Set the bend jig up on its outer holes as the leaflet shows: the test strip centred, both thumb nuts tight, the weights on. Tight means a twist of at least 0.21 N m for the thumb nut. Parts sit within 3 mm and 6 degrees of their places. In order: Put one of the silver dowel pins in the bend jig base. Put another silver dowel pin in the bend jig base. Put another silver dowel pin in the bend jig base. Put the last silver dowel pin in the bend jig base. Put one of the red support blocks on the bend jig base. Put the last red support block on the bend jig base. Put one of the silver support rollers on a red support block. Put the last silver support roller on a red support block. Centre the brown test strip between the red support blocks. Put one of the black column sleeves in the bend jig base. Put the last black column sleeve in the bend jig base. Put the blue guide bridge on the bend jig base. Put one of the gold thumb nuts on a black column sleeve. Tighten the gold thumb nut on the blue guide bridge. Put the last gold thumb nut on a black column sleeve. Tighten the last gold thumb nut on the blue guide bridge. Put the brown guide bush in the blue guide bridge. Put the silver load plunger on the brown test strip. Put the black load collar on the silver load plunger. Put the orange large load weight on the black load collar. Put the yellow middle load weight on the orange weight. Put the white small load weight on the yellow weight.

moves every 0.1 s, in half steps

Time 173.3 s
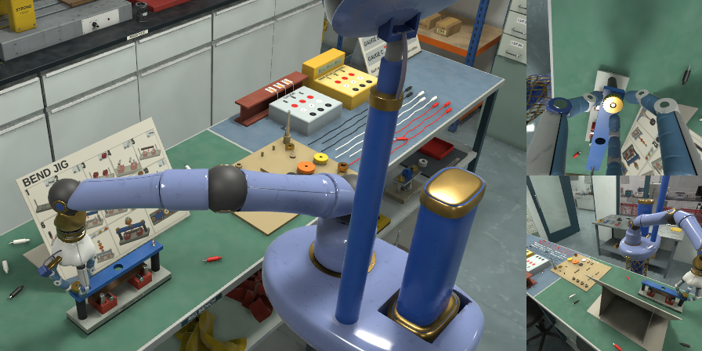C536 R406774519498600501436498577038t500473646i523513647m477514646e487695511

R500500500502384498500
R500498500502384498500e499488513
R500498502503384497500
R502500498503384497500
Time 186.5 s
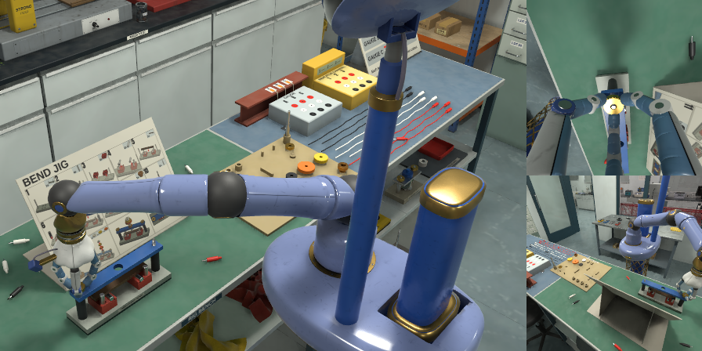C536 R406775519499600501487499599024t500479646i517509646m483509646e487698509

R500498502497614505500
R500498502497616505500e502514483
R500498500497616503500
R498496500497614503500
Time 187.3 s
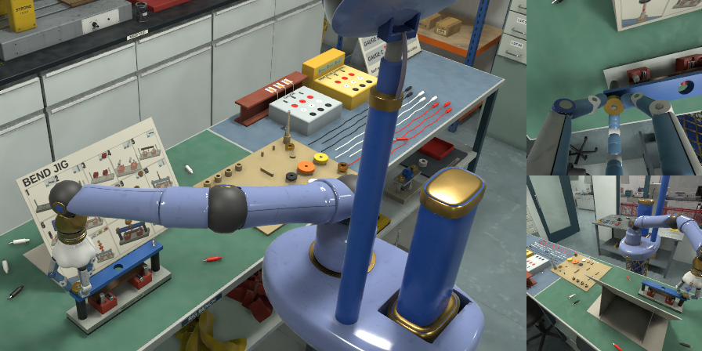C536 R407775519498600501600502505024t500480645i516510646m482510646e488703505

hold
Rt500510496i486492492
R498498502500500500500
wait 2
Rt500507497i490494495m512493494
R500496500t500503499i496498498m504497498
Rt500499500i501500500m499500500
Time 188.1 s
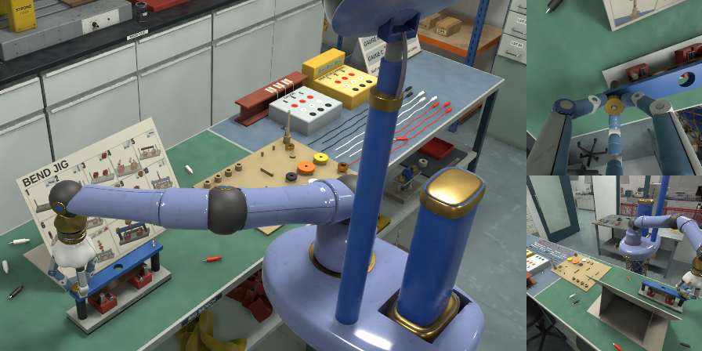C536 R407775519498600501600502500025t500480646i517510646m482511646e488704505

Rt500499500i501501500m499500500
Rt500498500i501501500m499501500
R500498502t500498500i502501500m499501500
Rt500496500i503501500m497501500
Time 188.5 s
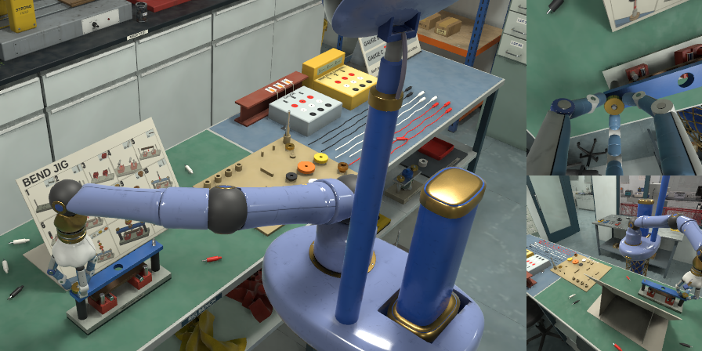C536 R406775519498600501600502500030t500477646i519512646m479513647e488703505

Rt500498500
hold
Rt500499500i502501500m499501500
R500500500500492500500t500498500i502501500
R500500500502452500500
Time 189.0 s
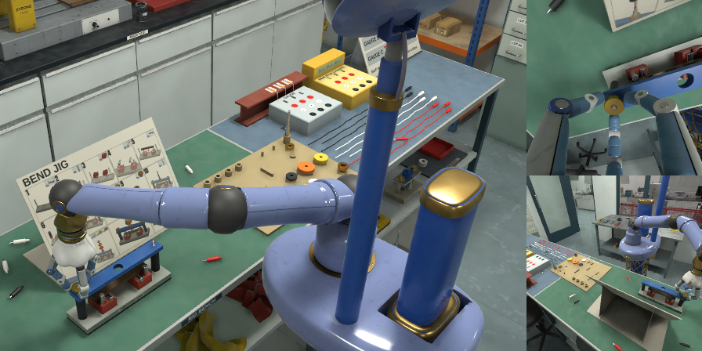C536 R406775519498600501600502503035t500475646i522513646m477513647e488703505

R500498500502408498500t500498501m499500500
R500498500503390497500e500488508
R500500502503386497500
R502500500503384497500
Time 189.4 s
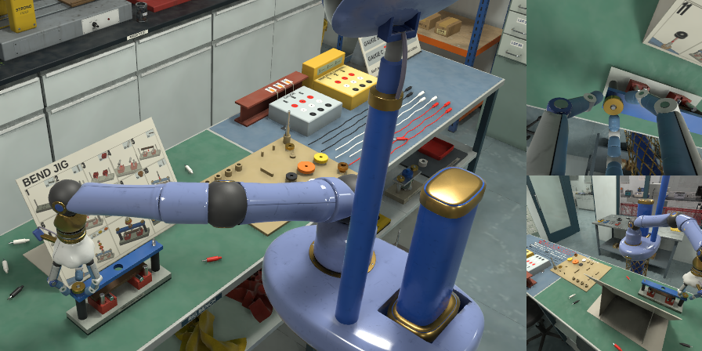C536 R406775519498600501571500570038t500473647i523513646m476513647e488701507

R500498500503384497500e502488508
R500498500503386497500
R500498500502386498500
R500500502502384498500e500490508
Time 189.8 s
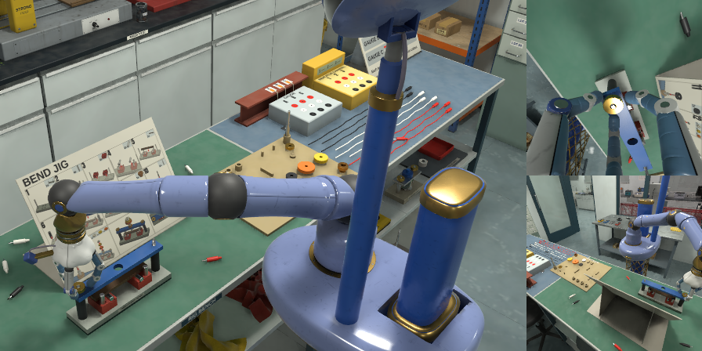C536 R406774519498600501493499600038t500473647i523513646m476513647e488698509

R500500502503384497500
R500500498503386497500
R500498500503386497500
R502500502502386498500
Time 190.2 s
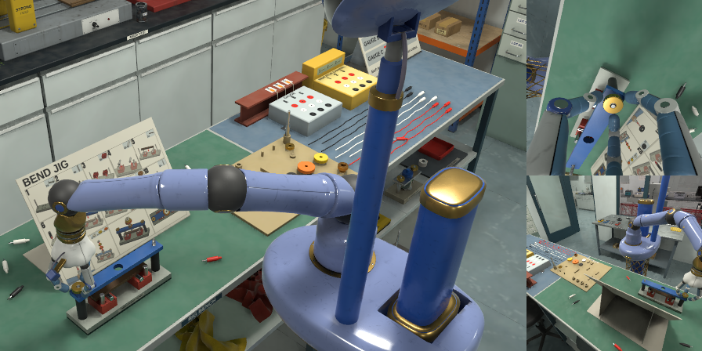C536 R406774519498600501420498560038t500473647i523513646m476513647e487695512

R502500500502384498500e500488510
R500500500503384497500
R500498498503384497500
R500498500503386497500
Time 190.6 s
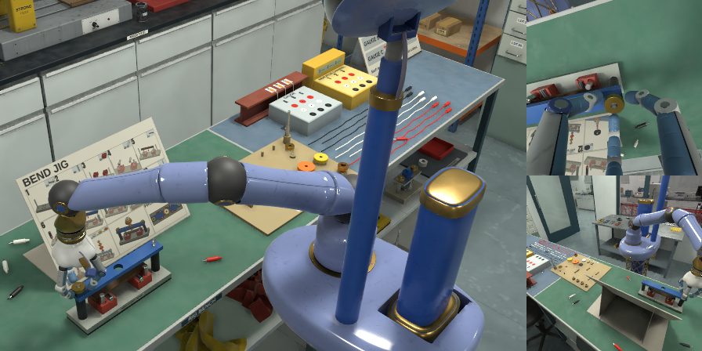C536 R406774519498600501402498478038t500473647i523513646m476513647e487693515

R500500502503386497500e499492515
R500500500502386498500
R500498500502384498500
R500498500503384497500
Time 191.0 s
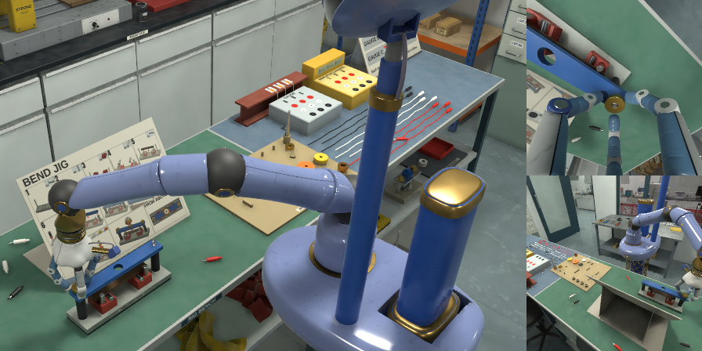C536 R406774519498600500453499412038t500473647i523513646m476513647e486690519

R502500500503386497500e499492513
R502500500503386497500
R500500502502384498500
R500500500502384498500
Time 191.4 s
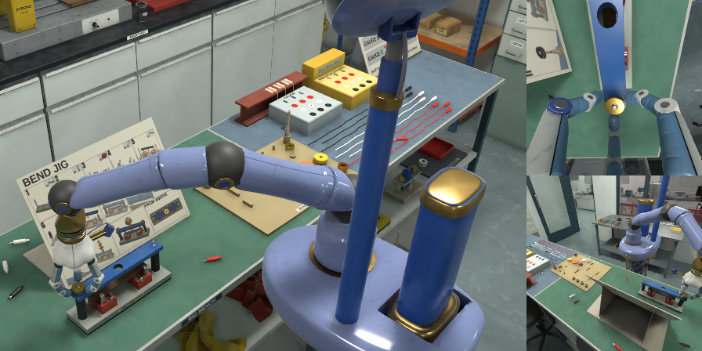C536 R406774519498600501536501407038t500473647i523513646m476513647e486688522

R500500500502386498500e499496515
R502498500504386499500
R500498500504392499500
R500498500502432500500
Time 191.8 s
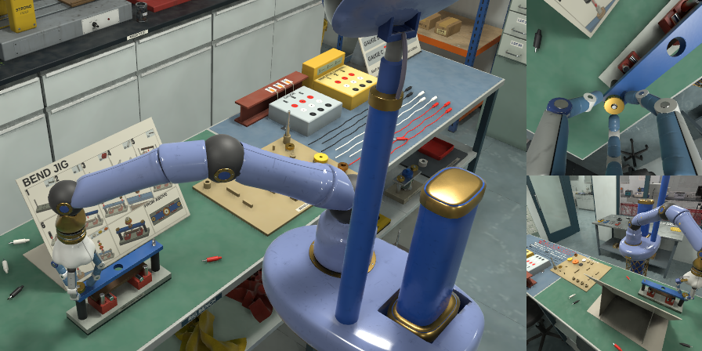C536 R406774519498600501590502456038t500473647i523513646m476513647e485687526

hold
hold
R500500500500500500500
hold
Rt500504500i498499501m503498500
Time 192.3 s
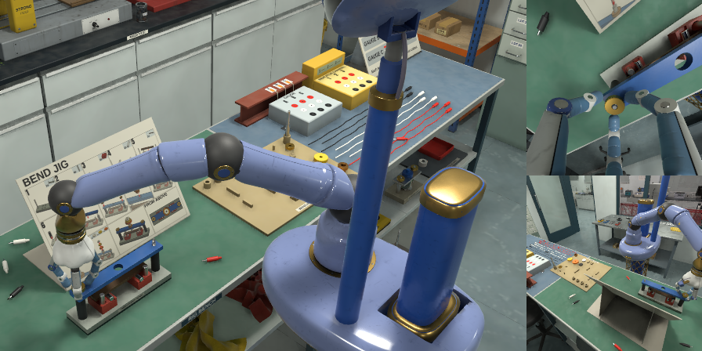C536 R406774519498600501597502475038t500473647i523513646m476513647e485687527

Rt500506500i496498500m505497500
R502502502t500506500
Rt500503500
R500500500t500504498i494497498m506497498
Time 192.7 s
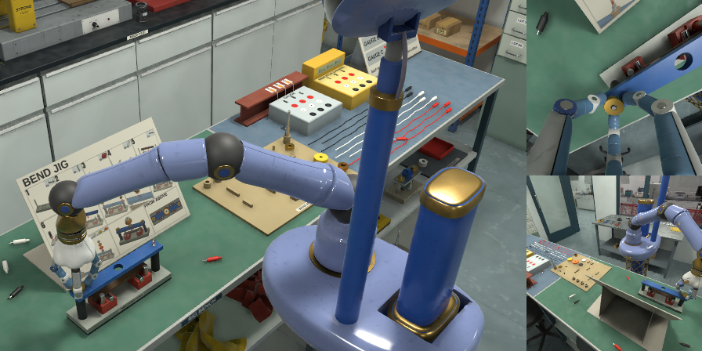C536 R406774519498600501597502475029t500478647i520511647m480511647e485687527

Rt500508496i490494495m510495495
Rt500506497i493496497m508496496
Rt500506498i492495497m509495496
R500498500500508500500t500507497i491494496m510494495
R500498500498548500500t500508497i490494496m511494495
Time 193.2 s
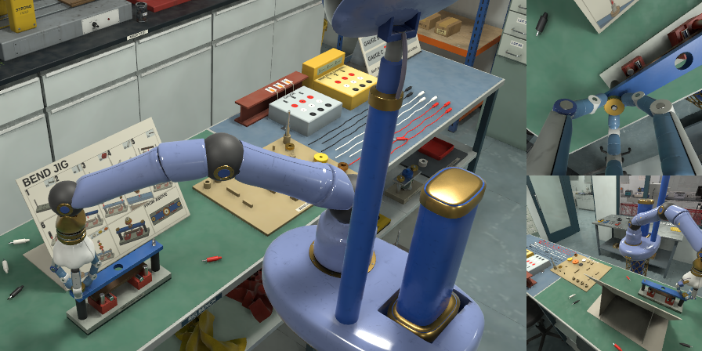C536 R406774519498600501596502474025t500480646i518510646m481510646e485687527

R500498502497590503500i490494495
R500498502497612503500i489495495m511492495e505506476
R500498502498616502500t500509496i487494494m512491494
R500498500498614502500t500510495i486493493m514490492
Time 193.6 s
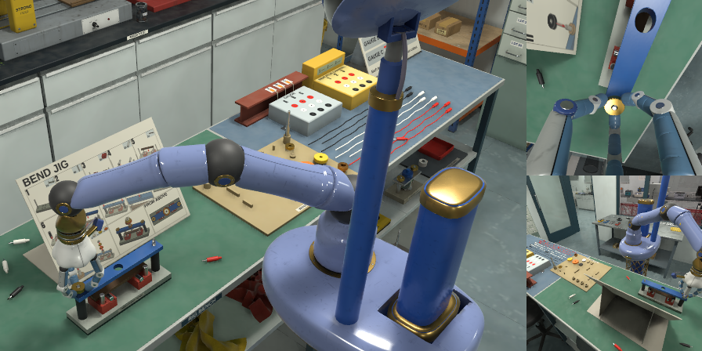C536 R406774519498600501560502420025t500480646i518510646m482511646e486688522

R500498502497616503500t500511495i485492492m514489492
R500498502497616503500
R500498502497614503500i484493492e500510480
R498498502497614503500
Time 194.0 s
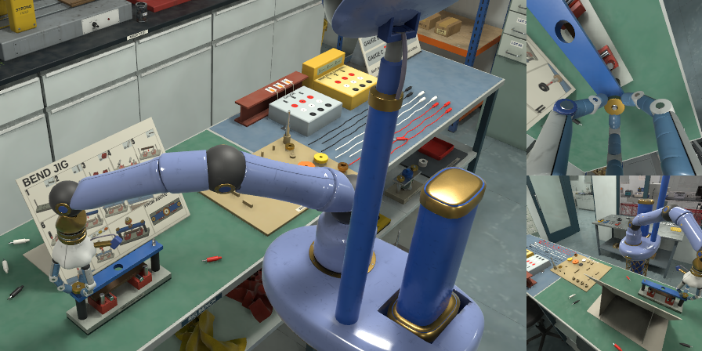C536 R407775519498600501469500405024t500481646i518510646m483511646e487690519

R498498502497616503500
R498498502497616503500
R498498502498616502500e502514481
R498496502498616502500
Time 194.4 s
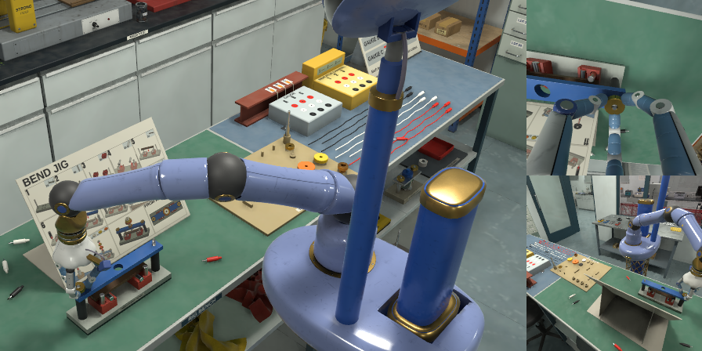C536 R407775519498600501408499462024t500481646i518510646m483510646e487692515

R498496502497616503500
R499498504497614503500e503512485
R499498504497614503500
R498498502498616502500
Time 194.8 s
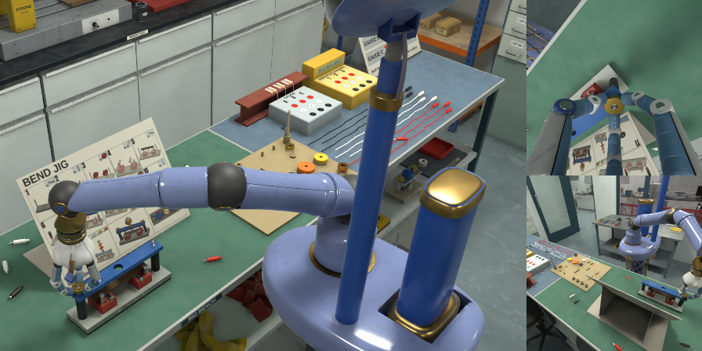C536 R407775519499600500411499545024t500480646i518509646m483510646e487695512

R499496504498616502500
R499496504499616504500e504512483
R500498502497616505500
R500498502497616503500
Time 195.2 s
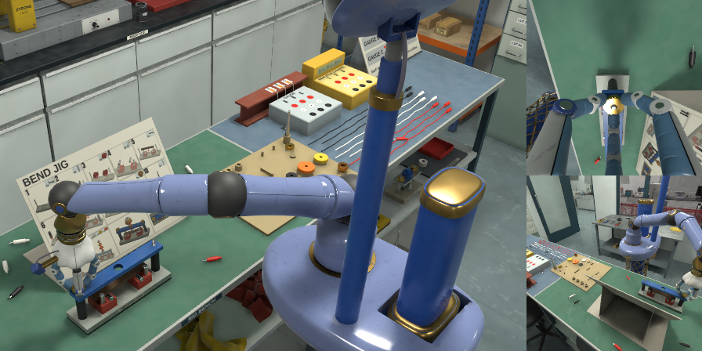C536 R406775519498600501466499594024t500480646i517509646m482509646e488698509

R500498502497614503500
R500498502498614502500e503518485
R500496502498616502500
R498496502498616502500
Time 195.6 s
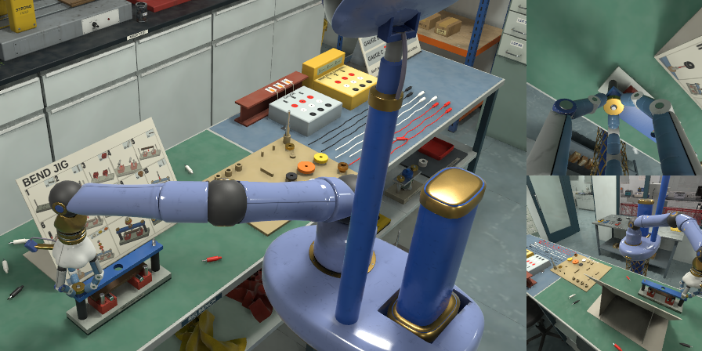C536 R407775519498600501558500581024t500480646i517509646m482509646e488701507

R500498502497616503500
R500498502497616503500e502514489
R500496502498608502500
R500496502498568502500
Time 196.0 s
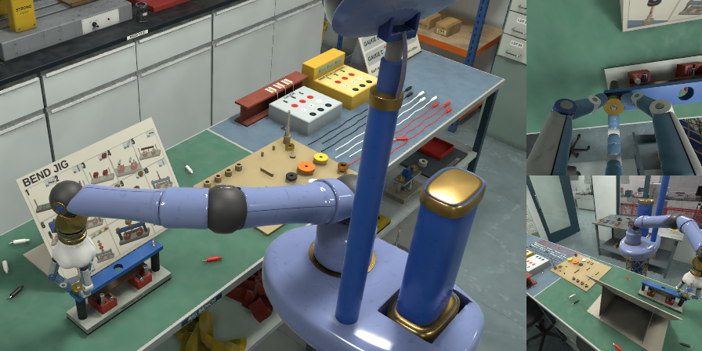C536 R407775519498600501598502520024t500480646i517510645m481509646e488703505

hold
hold
hold
Rt500506498i493496497m508494497
R500496502502492500500t500499500i500499500m501500500
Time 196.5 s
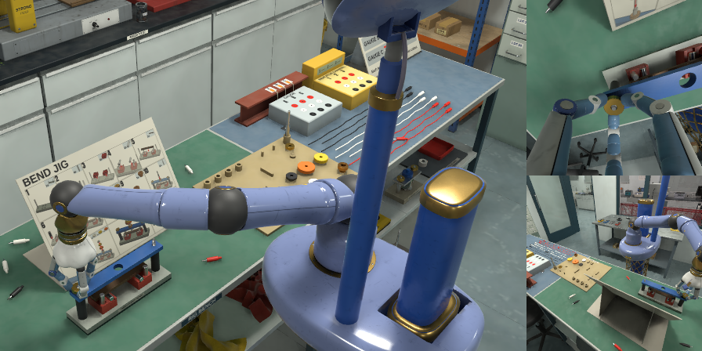C536 R407775519498600501600502500024t500480646i517510646m481510646e488703505

R500496502502454498500i501500500m499500500
R500496502503412497500t500498500i501501500m499501500
R500496500503392497500i502501499m499501499e499492506
R500498500503388497500t500498500i503502500m499502499
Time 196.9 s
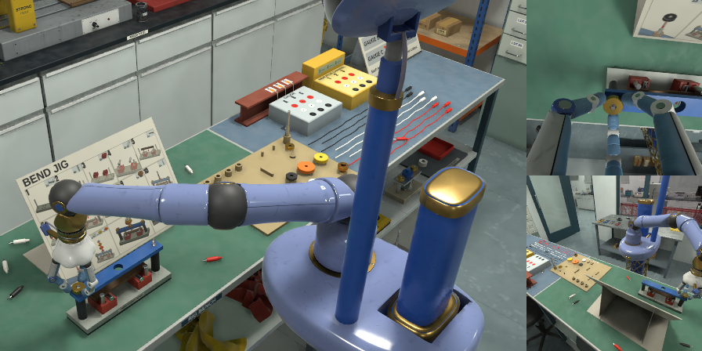C536 R407775519498600501586501551029t500477646i518511646m479511647e488702506

R500500500502388498500t500497499i503502500m498502499
R500500502502388498500
R502500500504388499500t500498500i502501500m499501500e501488504
R500500500504388499500i502501500
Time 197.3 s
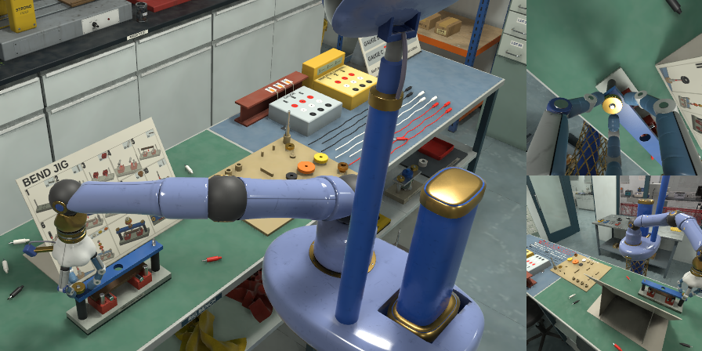C536 R406775520498600501519499598035t500475646i521513646m477512646e488699508

R500498500503390497500t500499501
R500498502503390497500i502500501m500501501e498490511
R500498500502388498500t500499500
R502498500503390497500m500501500
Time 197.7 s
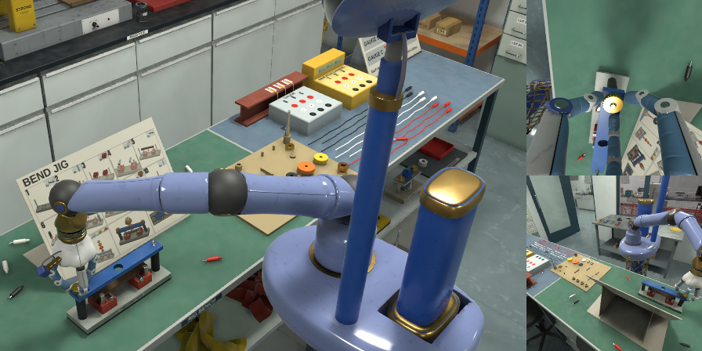C536 R406774519498600501441498580037t500474647i523513647m477513647e488696510

R500500500503390497500
R500500500503388497500e498490511
R500500500503388497500
R500498502503390497500
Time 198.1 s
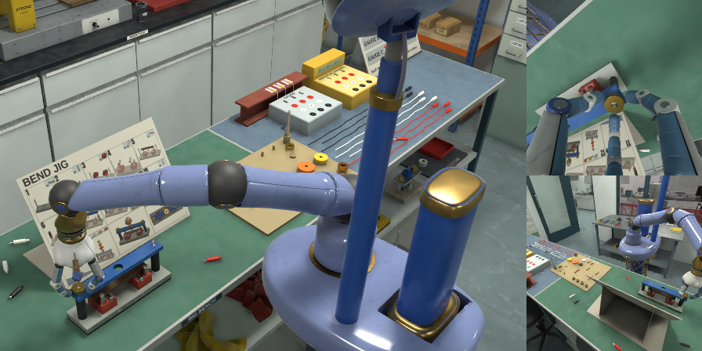C536 R406774519498600501401498510038t500473646i524513647m477514646e487694513

R500498500502390498500e497490515
R500498500502388498500
R502500500503388497500
R500500500503396497500
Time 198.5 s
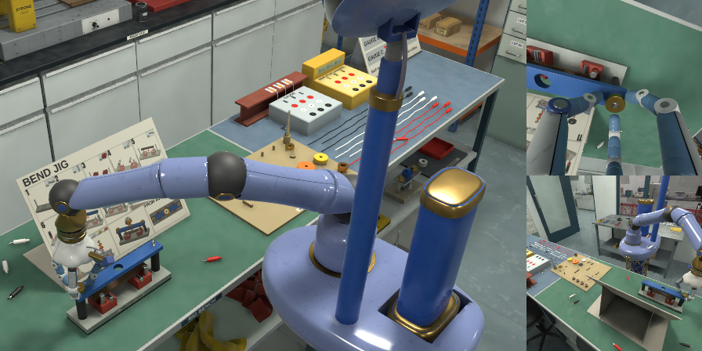C536 R406774519498600501425499433038t500473646i524513647m477514646e487691517

R500498500502436498500
R500500500500476500500
hold
hold
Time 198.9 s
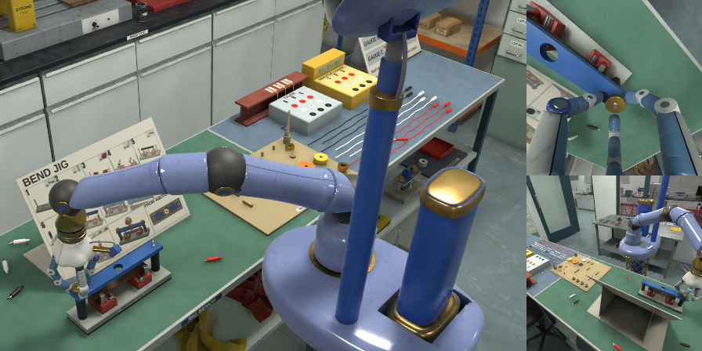C536 R406774519498600501448499415038t500473646i524513647m477514646e487690518

R502500498t500502500i497499500m502499500
R503502497t500508500i495498500m507496500
R503502497t500510500i495498500m508495500
Rt500504500i495497500m504497500
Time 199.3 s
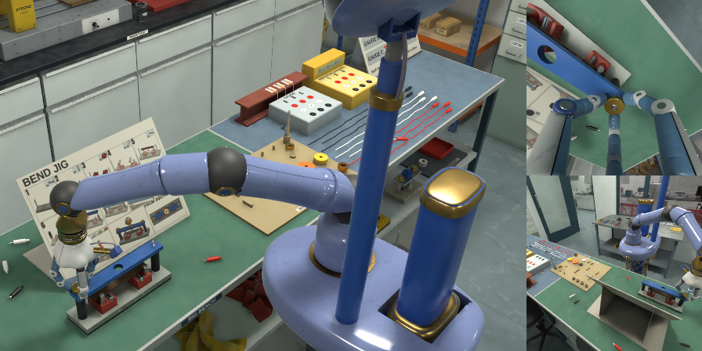C536 R407775519498600501448499415027t500480647i519511647m481511647e487690518

Rt500499500i495497500m499500500
Rt500507497i492495496m509494495
Rt500520490i478487486m525486485
R500500500500508500500t500527486i471483479m532482478
R500500500500548500500i472484480e501512485
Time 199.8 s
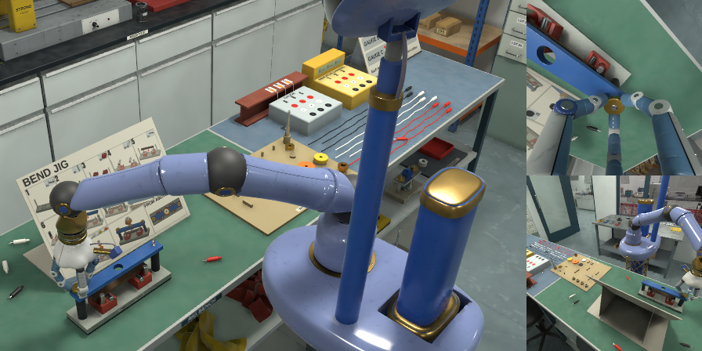C536 R407775519498600501446499416023t500481646i516509646m483510646e487690518

R500498500498592500500
R500498500497612503500t500525485i470484478m531480477
R500498500497616503500t500528483i467482474m534478473
R500498500497616503500t500531480i464480469m537476468e504514481
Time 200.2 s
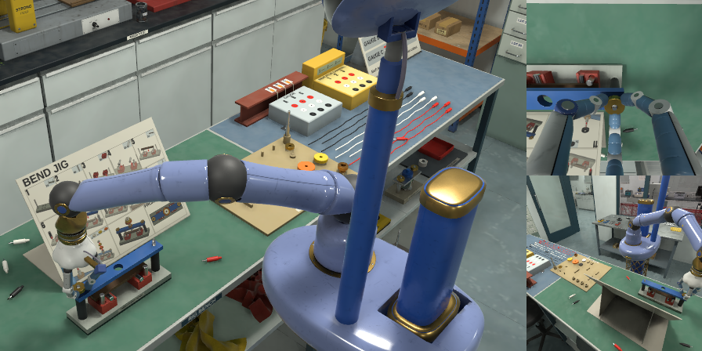C536 R407775519498600501403499477022t500482646i517509646m483511646e487693514

R500498502497616503500t500532479i462479467m538476466
R500498502497616503500
R500498502498616502500
R500498502498616502500
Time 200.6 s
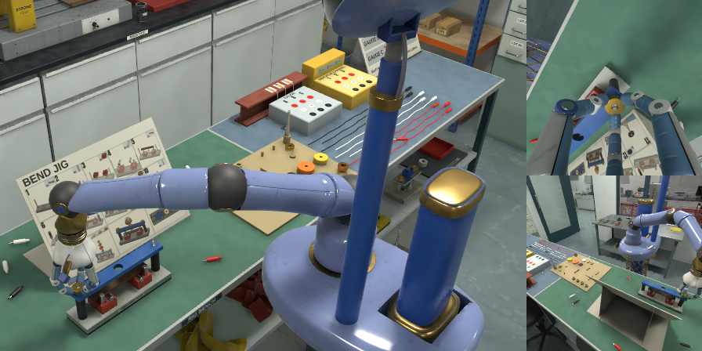C536 R407775519498600500413498550022t500482646i517509646m484511646e487696511

R500498502497616503500e502514483
R500498502497616505500i461480466m536475466
R500498502498616502500
R500498502497616503500
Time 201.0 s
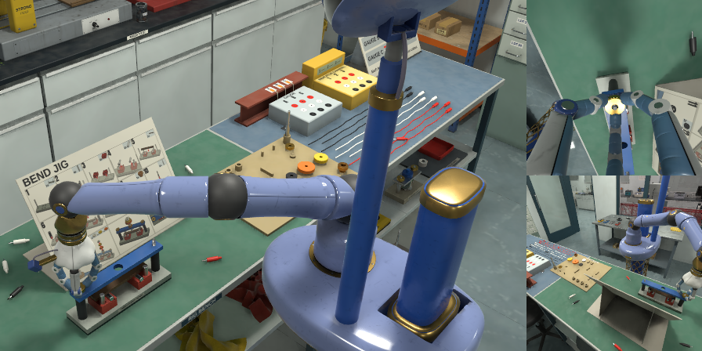C536 R407775519499600501492499600022t500482646i518508646m485511645e488698508

R498498502497610503500i460482466m535474467e502514489
R500496502498570502500t500530481i462484470m533474471
Rt500531480i460484468m532473470
Rt500532479i459484466m533472468
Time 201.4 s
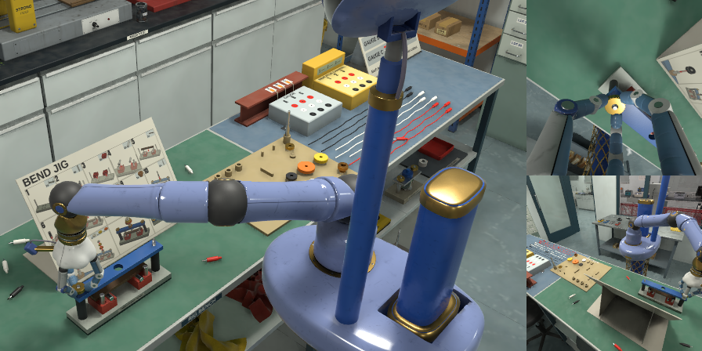C536 R407775519498600500543501590022t500482646i519507646m486512645e488700507

hold
R498498502502504500500
R498498502500520502500i458485466m533471468
R498498502500534502500
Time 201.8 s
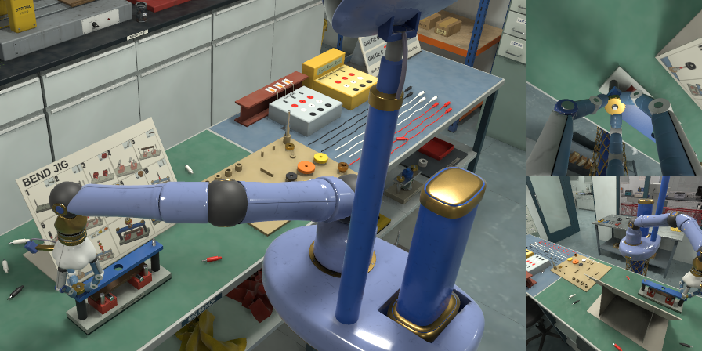C536 R407775519498600501551501586022t500482646i518507646m486512645e488700507

R498498502500528500500m532470468
R500498502500512500500
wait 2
Rt500525485i466485475m529476476
Rt500509496i486496494m510491495
Rt500499500i500501500m500500501
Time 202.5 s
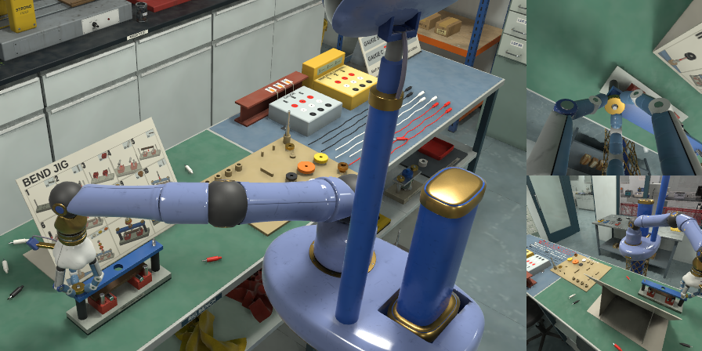C536 R407775519498600501558500581024t500481646i519507646m486513646e488701506

Rt500499500i500501500m499500500
Rt500499500i501501500m498500500
Rt500499499i501501499m498500499
Rt500495500i504504500m495502500
Rt500494500i504505500m493501500
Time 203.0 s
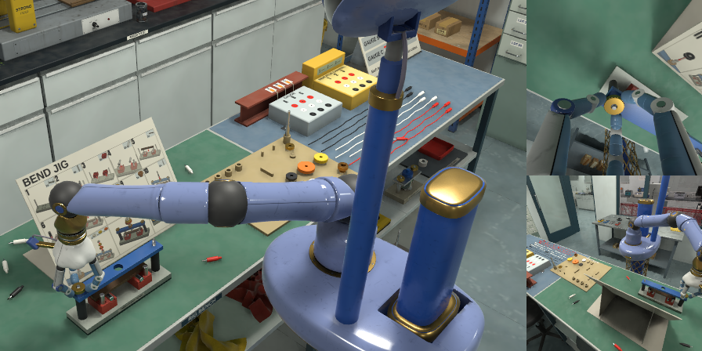C536 R407775519498600501558500581030t500477646i522509646m482514646e488701506

Rt500494500
Rt500497500i501503500
hold
hold
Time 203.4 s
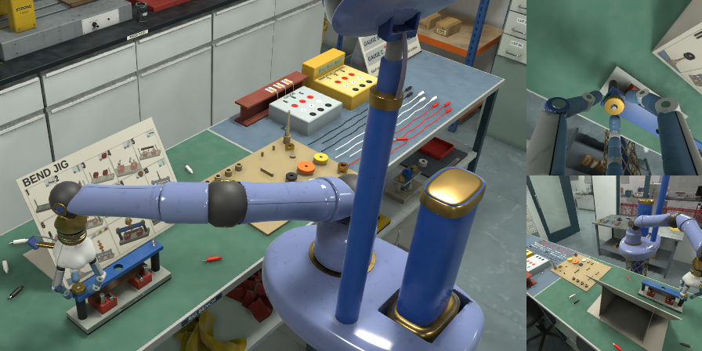C536 R407775519498600501558500581040t500472646i524513646m476515646e488701506

R500494500
R500472502m499499500
R506448509
R528450541500498500500
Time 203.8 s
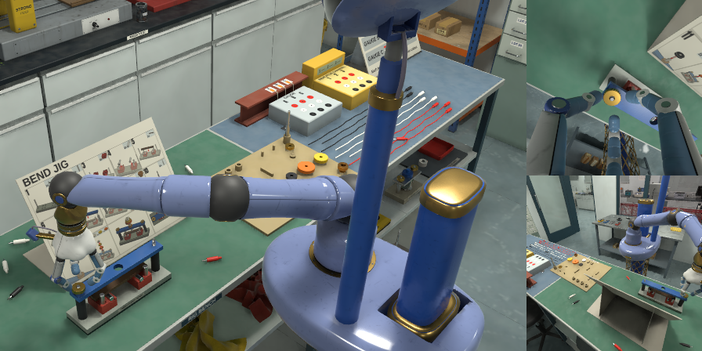C536 R408768521498600501558500582040t500471646i524514646m476514646e489698507

R550464575500494500500e529448493
R565480598500492500500e530448497
R571490605502492498500e526450506
R571496607502492498500e520452516
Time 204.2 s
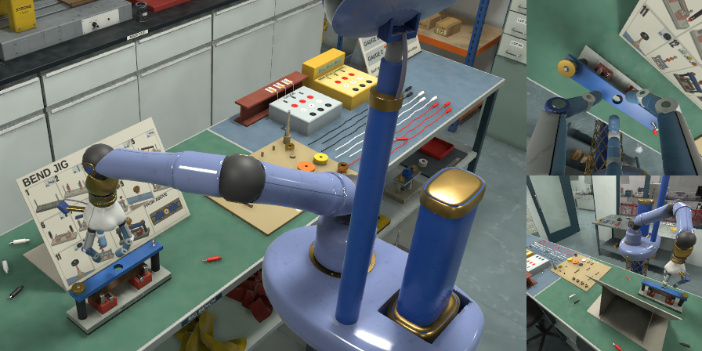C536 R421764541498600500553501585040t500471646i524514646m476514646e495686507

R572496609502490498500e515458521
R574496608502490498500e510462528
R574496608502490498500e508464535
R572496609502488498500e503466540
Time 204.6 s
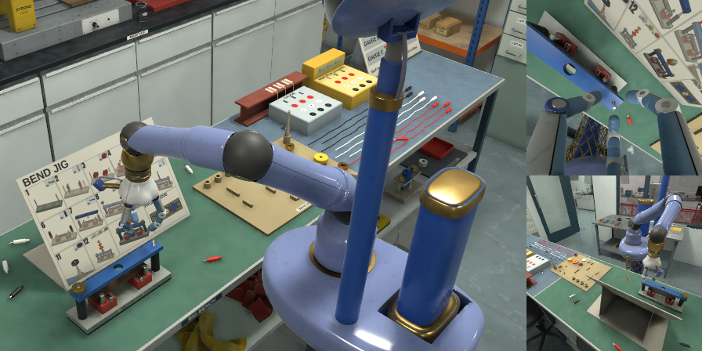C536 R436764564497600500546501589040t500471646i524514646m476514646e498677513

R571496607502488498500e500470545
R571496607502490498500e499472549
R571496607502490498500e498476554
R571494607502490498500e496480556
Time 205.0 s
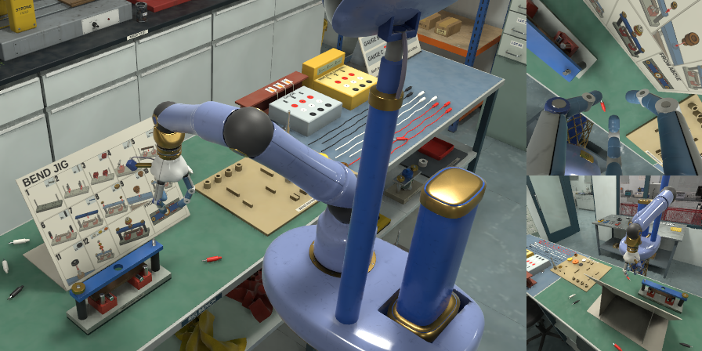C536 R452763587498600500539501592040t500471646i524514646m476514646e498670524

R570496601502492498500e495484559
R560508585502494498500e491494551
R543520564
R522516534
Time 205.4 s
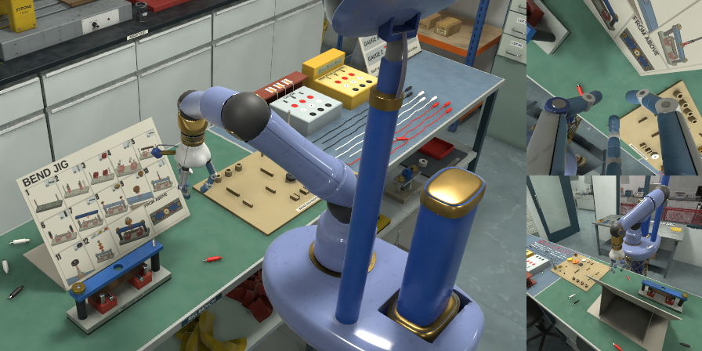C536 R462765602499600500535500593040t500471646i524514646m476514646e496668535

R507504511
hold
hold
hold
R500500500500498500500
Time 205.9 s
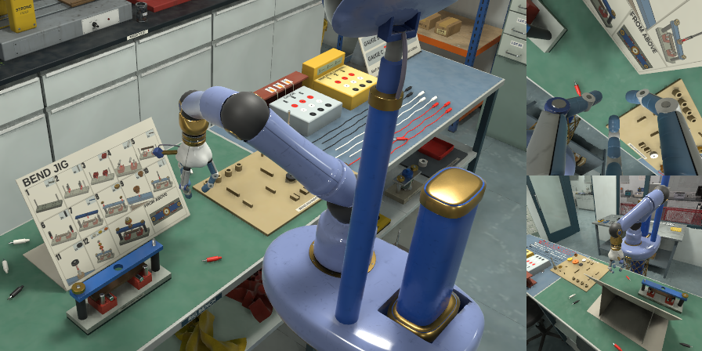C536 R463765604499600501536500593040t500471646i524514646m476514646e496669536

B500497500
R500500500500500500500 B500486500
B500472500
B500460500
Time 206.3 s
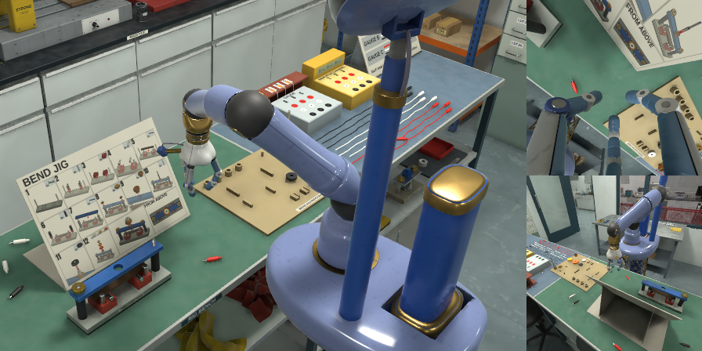C536 R467765608499600501535500594040t500471646i524514646m476514646e500669541

B500454500
B500454500
B500460500
B500470500
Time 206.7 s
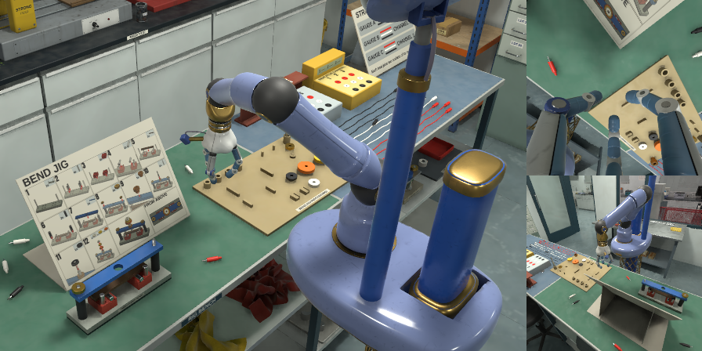C536 R479765623499600500535500594040t500471646i524514646m476514646e512669555

B500484500
hold
hold
hold
